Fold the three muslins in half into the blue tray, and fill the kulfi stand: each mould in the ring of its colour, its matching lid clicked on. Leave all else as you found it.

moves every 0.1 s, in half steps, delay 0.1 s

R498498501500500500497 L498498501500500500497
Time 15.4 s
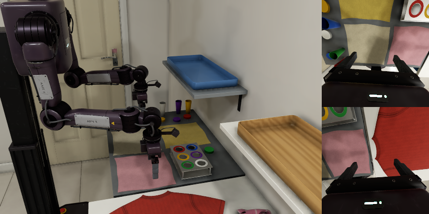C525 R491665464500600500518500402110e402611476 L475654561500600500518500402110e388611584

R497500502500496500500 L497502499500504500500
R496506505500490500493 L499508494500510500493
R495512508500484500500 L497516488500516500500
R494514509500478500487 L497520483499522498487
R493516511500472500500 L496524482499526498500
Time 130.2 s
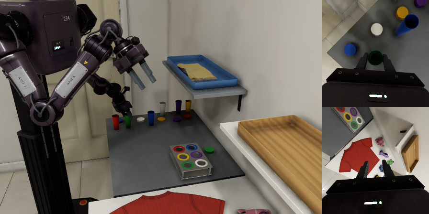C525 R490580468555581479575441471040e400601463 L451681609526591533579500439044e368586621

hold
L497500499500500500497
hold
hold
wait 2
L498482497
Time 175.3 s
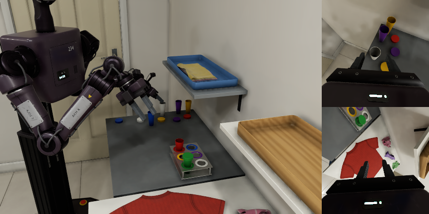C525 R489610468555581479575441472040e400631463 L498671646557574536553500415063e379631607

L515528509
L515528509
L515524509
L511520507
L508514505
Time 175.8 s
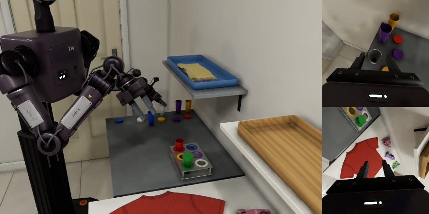C525 R489610468555581479575441472040e400632463 L503679649557574536553500415063e384632610

L504506502
hold
hold
L497496499500498500497
hold
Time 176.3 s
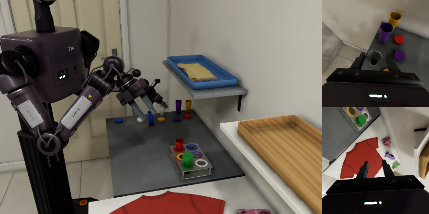C525 R489610468555581479575441471040e399632463 L504681650557574536553500415063e385633610

hold
L497498499500500500497
hold
L497498499500500500497
hold
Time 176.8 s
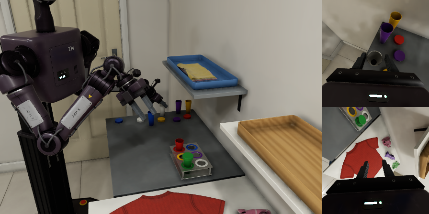C525 R489610468555581479576441472040e400632463 L504681650556575536554500416054e386633610

L497498499500500500497
hold
L497498499500500500497
hold
L497498499502500499497
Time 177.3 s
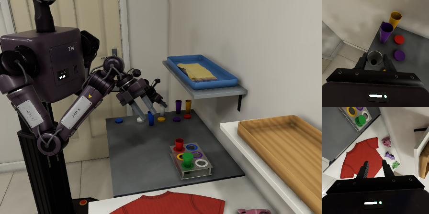C525 R489610468555581479575441472040e400632463 L504681650556575536554500416048e386633610

hold
L499498498499500498497
hold
L497498499500500500497
hold
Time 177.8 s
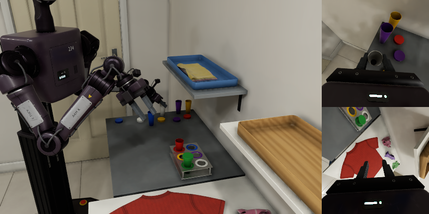C525 R489610468555581479575441472040e400632463 L504681650556574536554500416040e385633610

L497496499500500500497
hold
hold
hold
L499480498
L498460497e500498504
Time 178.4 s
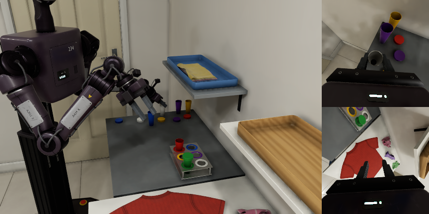C525 R489610468555581479575441472040e400632463 L504681650556574536554500416040e385633610

L500440488
L504428479500502500500
L512424462500504500500
L520430445500506500500
L527444432500510500500
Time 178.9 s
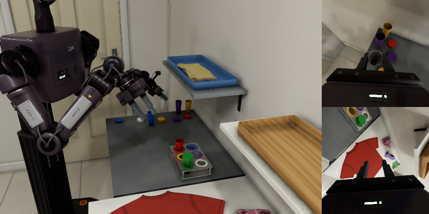C525 R489610468555581479575441472040e399631463 L506665645557574535553500415040e387634608

L530458423500512500500
L532474415500512500500
L532486410500512500500
L532494410500514500500
L531494408499516498500
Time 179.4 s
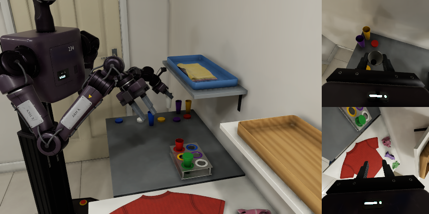C525 R489610468555581479575441472040e400631463 L515656624560575529543500410040e394635610

L531496408499516498500
L531496408500516500500
L528496408500516500500
L526496409500516500500
L525496407500516500500
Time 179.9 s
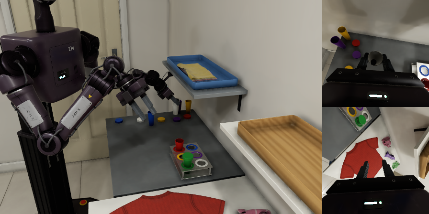C525 R490610468555581479575441472040e399631463 L524655599564575520530500405040e405633617

L523496407499514498500
L520498406499514498500
L520500406500514500500
L519500404500516500500
L519500404500516500500
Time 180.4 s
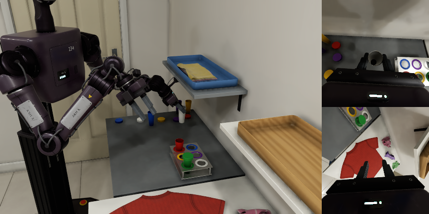C525 R489610468555581479575441472040e399631463 L531655573566574511517500401040e422632618

L519500404499514498500
L517500405499514498500
L517502405500514500500e555496459
L517504405500514500500e553496453
L518504407500514500500e548496447
